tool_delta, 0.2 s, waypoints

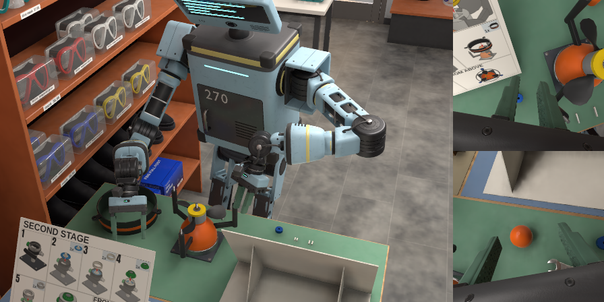R -309 1133 1228, 5 75 -66, -100 1 -7, 76. L 34 1052 1266, -29 92 -28, -64 3 77, 24. Base. Camera 1259, 0 56 83, 100 1 0

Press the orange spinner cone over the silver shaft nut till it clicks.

R487477527502502497500 L478453490501520494500 B500500500
